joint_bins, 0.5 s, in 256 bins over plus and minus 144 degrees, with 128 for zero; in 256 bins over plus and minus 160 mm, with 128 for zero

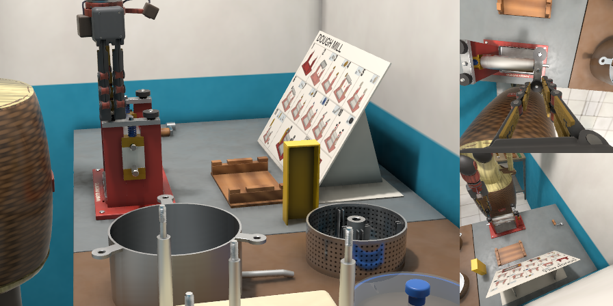R joints 21 -16 37 130 0 29 157, 307 -102 201, 0 0 -100, 3 -100 0, 27. Torso joints 262. Camera 126 -1412 523, 28 91 -30, 95 -30 -1

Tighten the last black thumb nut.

128 128 128 128 128 128 135 81 128
